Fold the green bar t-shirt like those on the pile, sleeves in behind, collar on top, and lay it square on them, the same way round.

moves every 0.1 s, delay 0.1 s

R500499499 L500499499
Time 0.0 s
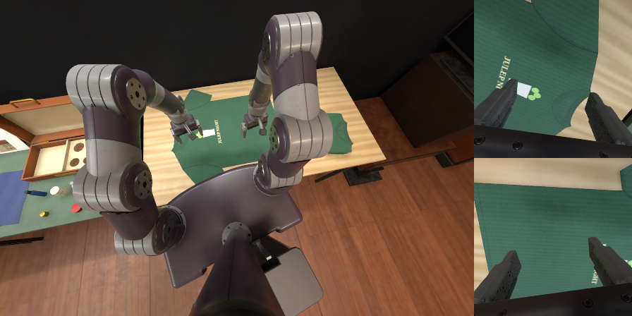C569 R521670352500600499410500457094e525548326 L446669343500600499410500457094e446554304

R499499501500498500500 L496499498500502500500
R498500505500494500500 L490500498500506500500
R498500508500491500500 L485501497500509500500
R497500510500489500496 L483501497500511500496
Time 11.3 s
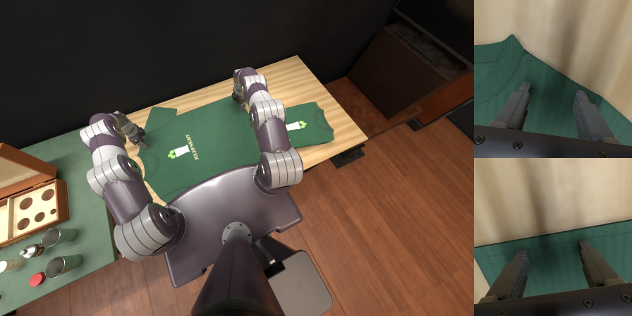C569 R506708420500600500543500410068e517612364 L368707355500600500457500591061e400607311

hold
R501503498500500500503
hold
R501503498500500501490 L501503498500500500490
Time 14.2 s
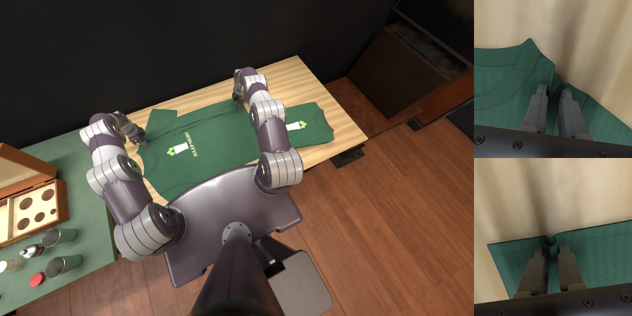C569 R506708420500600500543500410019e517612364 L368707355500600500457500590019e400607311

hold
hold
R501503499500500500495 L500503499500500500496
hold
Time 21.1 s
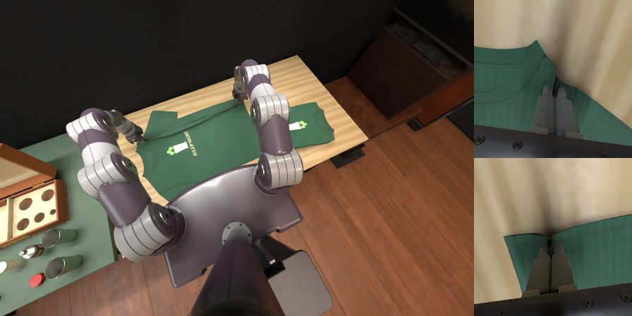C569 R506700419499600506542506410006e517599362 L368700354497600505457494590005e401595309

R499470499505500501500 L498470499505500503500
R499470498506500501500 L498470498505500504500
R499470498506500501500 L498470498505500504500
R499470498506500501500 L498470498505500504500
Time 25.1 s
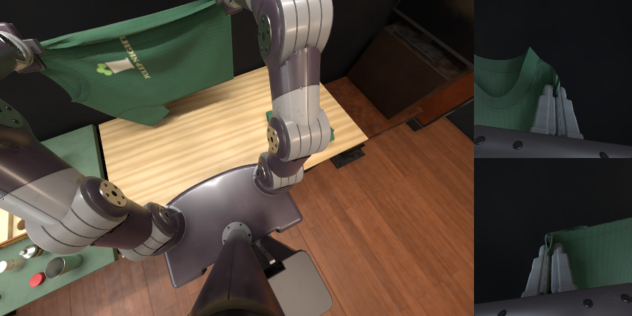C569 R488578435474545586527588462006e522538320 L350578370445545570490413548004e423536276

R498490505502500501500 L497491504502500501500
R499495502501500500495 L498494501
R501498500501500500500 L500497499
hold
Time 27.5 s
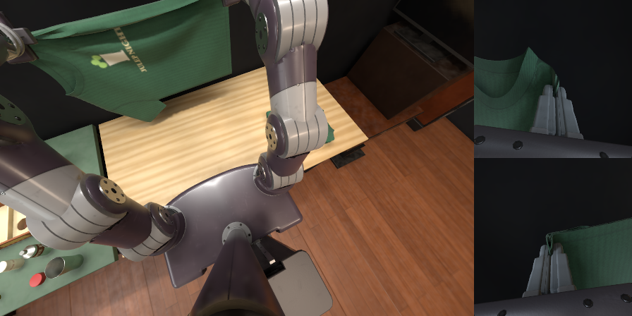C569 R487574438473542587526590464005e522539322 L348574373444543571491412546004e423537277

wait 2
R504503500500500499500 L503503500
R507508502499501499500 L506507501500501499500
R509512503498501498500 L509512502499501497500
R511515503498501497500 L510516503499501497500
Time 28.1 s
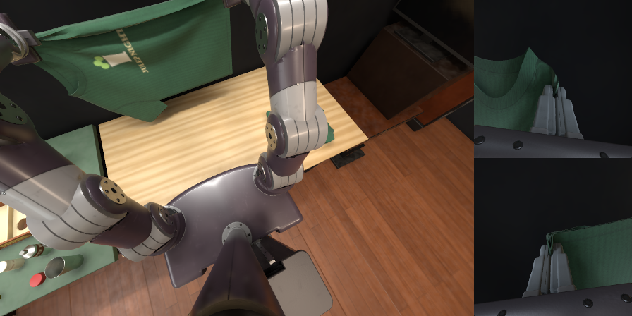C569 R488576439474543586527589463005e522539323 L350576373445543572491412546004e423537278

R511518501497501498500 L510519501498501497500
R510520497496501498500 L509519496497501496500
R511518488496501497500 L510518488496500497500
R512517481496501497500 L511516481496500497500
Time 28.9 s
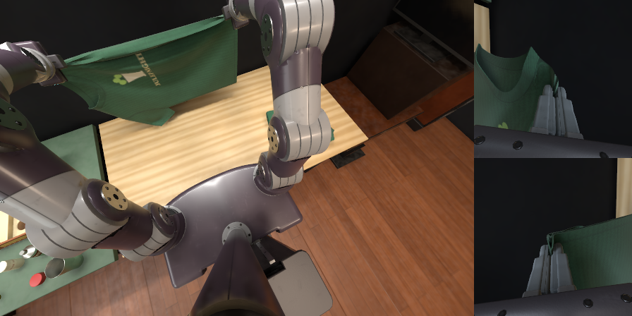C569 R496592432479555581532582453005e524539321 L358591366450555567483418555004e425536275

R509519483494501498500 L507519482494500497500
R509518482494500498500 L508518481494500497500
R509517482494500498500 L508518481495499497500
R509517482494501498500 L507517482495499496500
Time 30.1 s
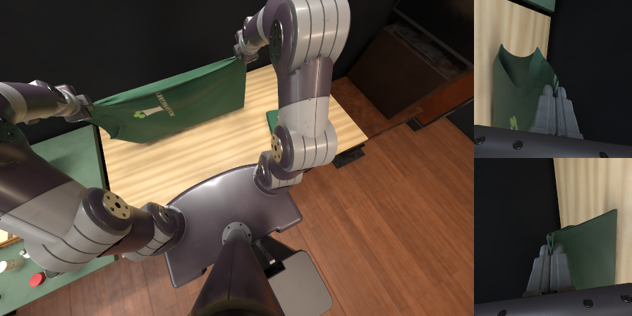C569 R506616410486576563538563432004e526537315 L368616345460576551472437572004e428534270

R509518482493500498500 L508518481494499497500
R509518482493500498500 L507517481495500496500
R509518483494500498500 L507518482495500496500
R509518482494500498500 L508518482494500497500
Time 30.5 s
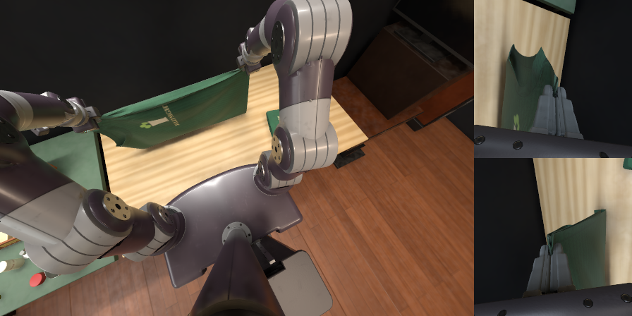C569 R510625403488582556539555427004e527538314 L372624337464582544468445577004e427534269

R509518482494501498500 L508518481494500497500
R509518482494501498500 L508517482495500496500
R509517483494500498500 L508518482495499496500
R509517482493500498500 L508518481495499497500
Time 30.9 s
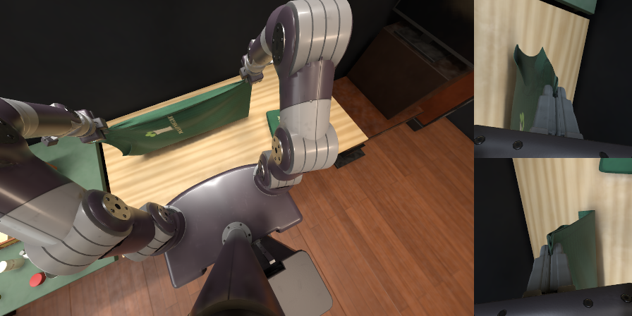C569 R513633395491587549540548422004e527538314 L375632330468587538465453581004e427535270

R508518482493500498500 L508518481494500497500
R509518482494500498500 L508517482494500496500
R509518482494500498500 L508518482495500496500
R509518483494500498500 L508518482495500496500
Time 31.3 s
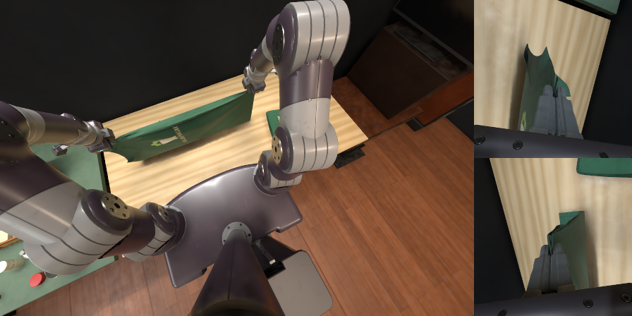C569 R517641388493591540542539418004e528539316 L378641323473591530463461584004e425536270

R509518482494501498500 L508518482495500497500
R509518482495501499500 L508518481495499497500
R509517483495500499500 L508517481496499497500
R509518482495500498500 L508517482496500497500
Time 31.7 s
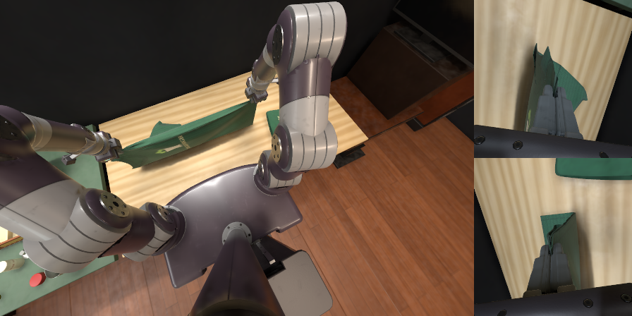C569 R520649381495594532542531415004e528541318 L382649315478595524461469587004e423538272

R509518482496500498500 L508518482496500498500
R509517482497500499500 L508518481497500498500
R509518482497500499500 L508517482498500498500
R509518483498500499500 L508518481498500499500
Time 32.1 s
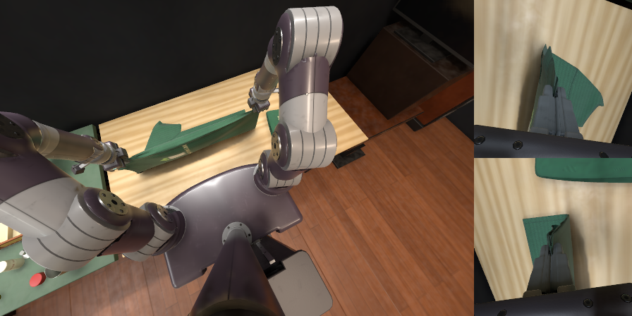C569 R523656374497596527542526413004e529543320 L385656309481596519460474588004e420541273

R509518482498500499500 L507518481498500499500
R509517482498500499500 L508518481498500499500
R509517482498500499500 L508518481498500499500
R509518482498500499500e504511502 L507517481e486508507
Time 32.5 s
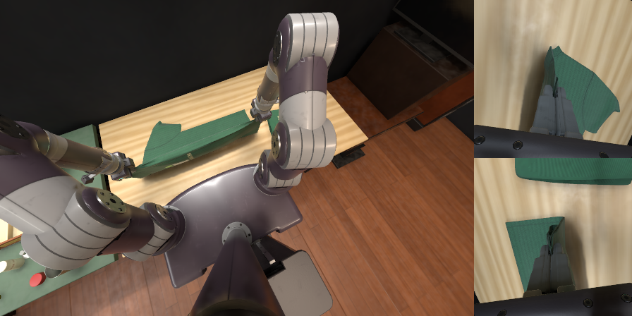C569 R527665366498597524543522412004e530546322 L389665301483597516459478589004e417544274

R509518483e504513498 L507517481499500499500e484509508
R509518482499501499500 L507518481498500500500
R510518482 L508518482
R511518482 L508517482
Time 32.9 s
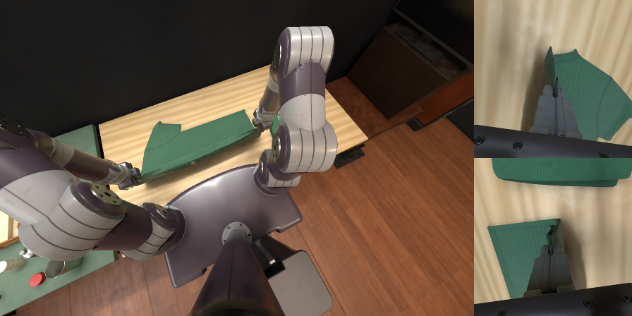C569 R530672360499598522543520412004e531551323 L392672294484598515459480589004e411548277

R511518482 L508518482499499500500
R510518482500500499500 L508518482
R510517483500500498500 L508518483499500501500
R509517484 L508517483
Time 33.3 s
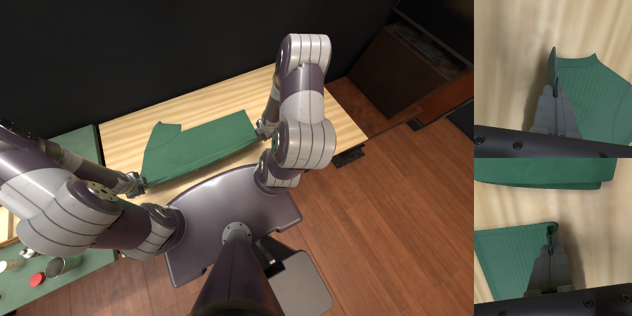C569 R534681351500598521542519412004e533557326 L396681286484598513458481589004e406555278

R508517484 L508517483499500502500
R509517483501500499500 L508518482
R509517482501500498500 L509518482
R509518482501500498500 L509517481499499502500
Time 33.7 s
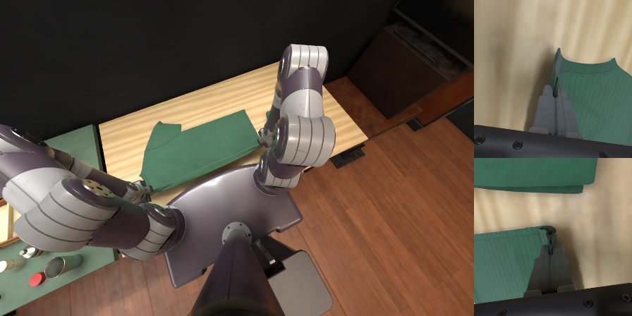C569 R537689344501598522543519412004e536563329 L399689279482598512459481589004e400565278

R509517482501500498500 L508516481
R509517482501501498500 L508516482499500502500
R509517481501501497500 L509517481499500502500
R509516482 L509517481499500502500
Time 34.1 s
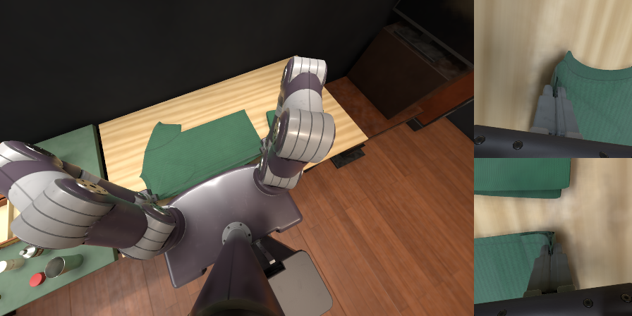C569 R541697337503597523543520412004e541572331 L403697271480597512459481589004e394575276

R509514484501500497500 L508514483499499502500
R508512486 L506511486498499502500
R506509489500500498500 L505508489498500502500
R504506493e505509504 L504506492
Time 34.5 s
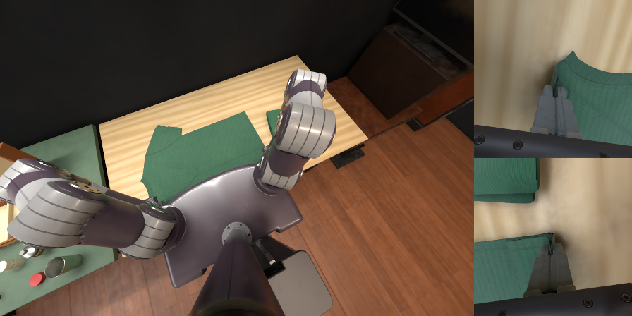C569 R544703330506597525544520412004e545580331 L406703265477597510459481589004e391586271

R502503495 L502503495
R501501498500501499500
hold
hold
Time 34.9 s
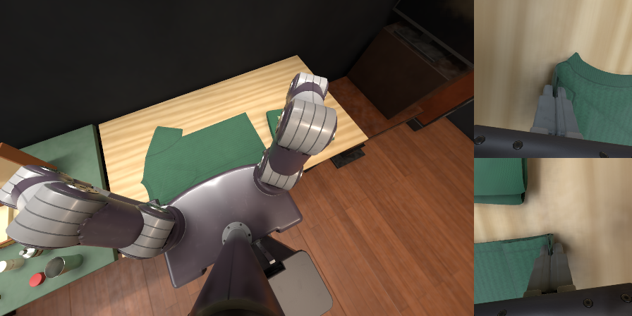C569 R545705328508597525543519412004e547582332 L407705263476597510460481590004e390589269

hold
R501500499499500500510 L500500499499500500510
R501500499499500500508 L500500499499500500508
R501499499498500500514 L500499498499500499510
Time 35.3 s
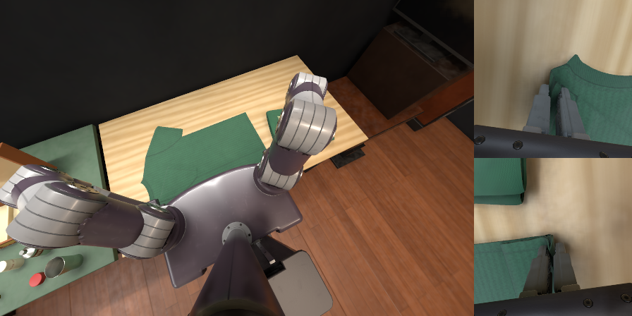C569 R545705328508597525543519412010e547582332 L407705263476597509460481590014e390589270

R501498497496500501500 L501498497499500497500
R502498496496500501512 L502498496498500496522
R503499495496500501500 L503499495498500496500
R503500494495500501510 L503499494498500496510
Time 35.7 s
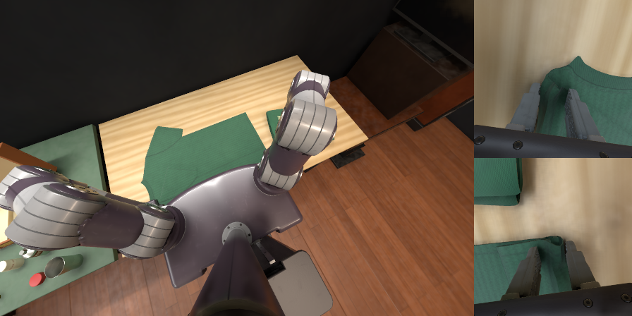C569 R546704327507598520543515411036e548581332 L407704261480598507459485590036e389587269

R504499492494500502500 L503499492498500495500
R504498491493500502504 L503499491497500494504
R504497492494500502500 L504498491497500493500
R503496492494500502500 L504496493497500493500
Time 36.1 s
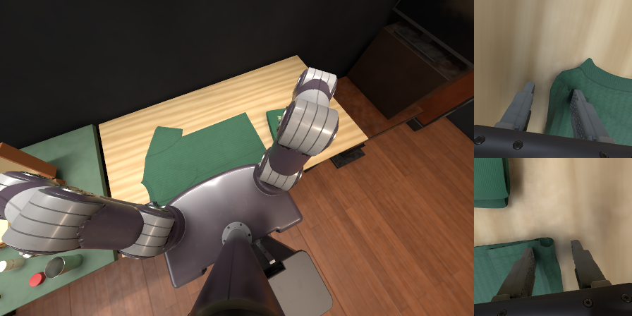C569 R547704324504599511543508410050e551579332 L409704258488599504458492590050e387585265

R504493494494500502500 L503493494498500494500
R503490496495500502500 L502489495499500496500
R501486498496500502500 L501485498499499496500
R499482501496500502503 L499482501499500496500
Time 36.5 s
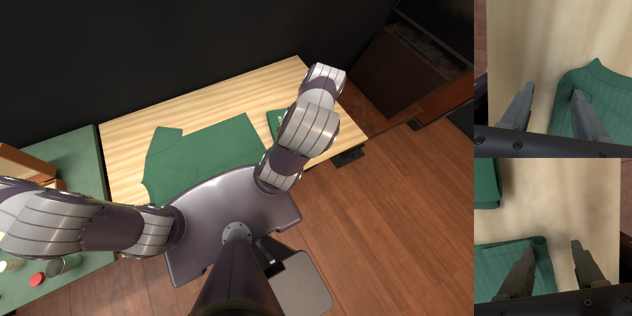C569 R548701321501600503543502410050e553575331 L410700256496600501457497590050e386580261

R497479505 L498480505499500497500
R496478509 L496478510499500499504
R493476515 L493475515
R491475520 L491474520
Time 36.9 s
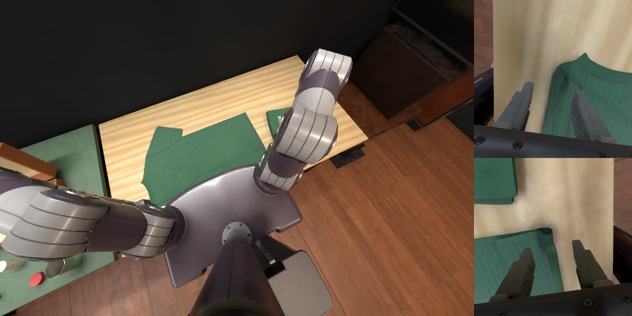C569 R547691324500600500543500410053e550566329 L409691259499600500457500590054e391569264

R489477524 L489477524
R488482525500500500503 L488483526501500499500
R492490517 L492490517
R497496507
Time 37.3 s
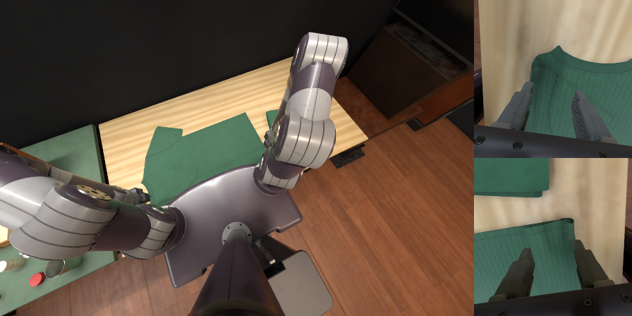C569 R542683334500600500543500410056e541556327 L404683269500600500457500590054e400556270

hold
Re504500512
Re503499512 Le500500500
hold
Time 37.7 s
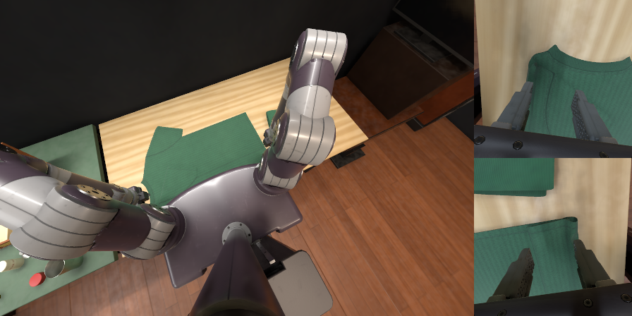C569 R542682335500600500543500410056e541556328 L404682269500600500457500590054e400555271

hold
hold
hold
hold
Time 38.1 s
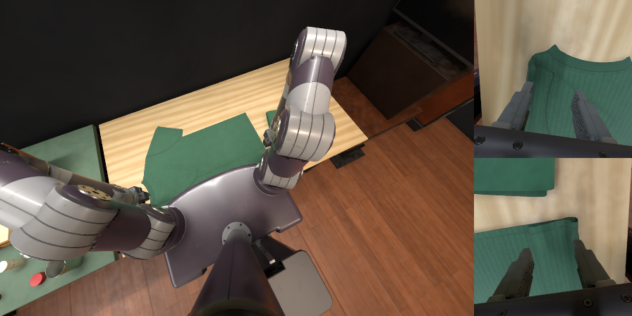C569 R542683335500600500543500410056e541556330 L404683269500600500457500590054e400556271

hold
R501500500 L500500501
hold
L500500500
hold
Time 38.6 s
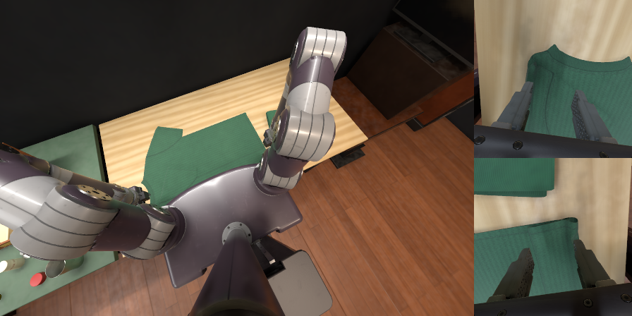C569 R542683335500600500543500410056e541556330 L404683269500600500457500590054e400556271

hold
R499500503 L499499505
R497500507500500500497e497500507 L499499511e503499504
R494500511 L498500517
R493500515 L497500522
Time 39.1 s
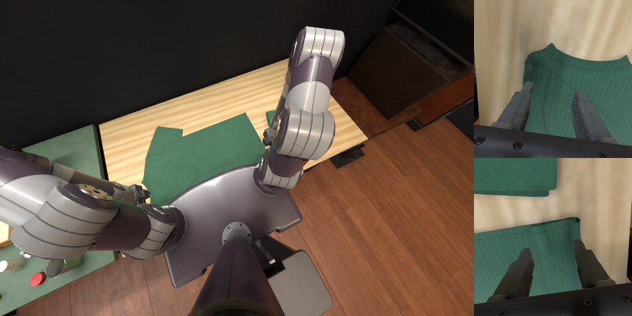C569 R541683337500600500543500410055e540556332 L403683272500600500457500590054e401556273

R491500519 L495500529
R489500521 L494500533
R489500523 L494500534
R489500523500500500497 L494500534
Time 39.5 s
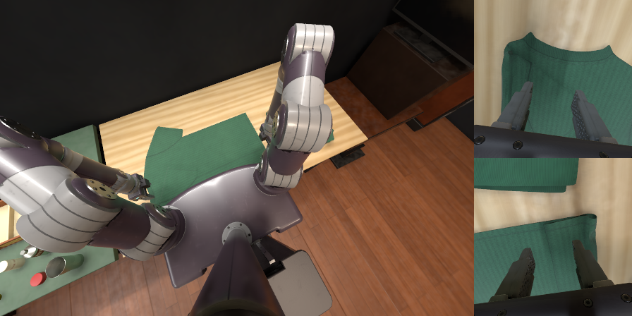C569 R537684344500600500543500410053e537557336 L401684284500600500457500590054e405557281

R489500523 L494501535
R489501522 L494501534
R490501520 L495501532
R491501519 L496501530
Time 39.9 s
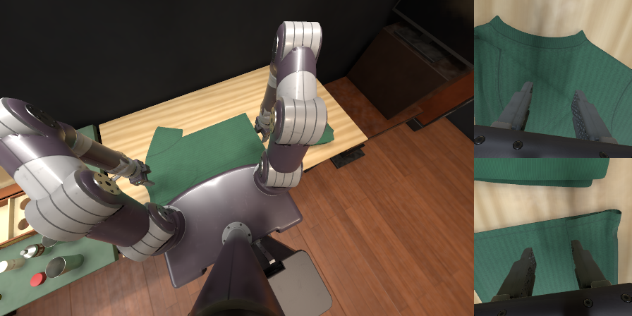C569 R533685354500600500543500410050e532559340 L398684299500600500457500590054e408559288

R491502519 L495501530
R489502520500500501496 L495501532501500500497
R488502521 L495501534
R489502521501500500495 L494501534
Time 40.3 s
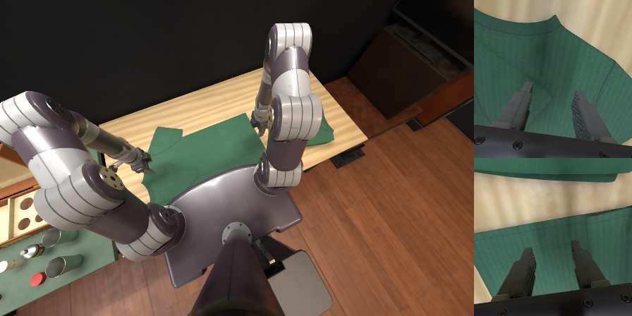C569 R528686363500600499543499410050e529561343 L396685312500600500457500590051e410562295

R489502521 L494502534
R489502521 L495502534
R489503521 L495503535
R489504522500500501497 L495504535
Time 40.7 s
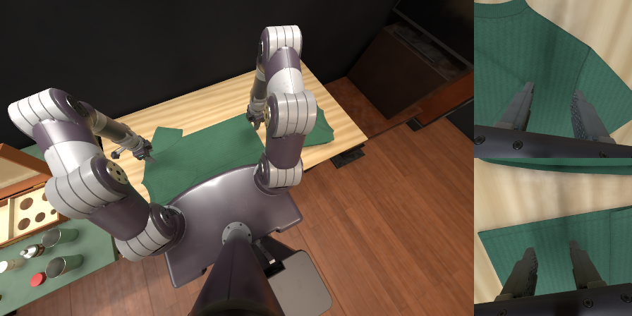C569 R523687372500600500543500410045e526565347 L393686328500600500457500590051e411567301

R489506522 L494505535
R489507523 L494506536
R489508522 L494508535
R489508521501500500497 L495509534501500500497
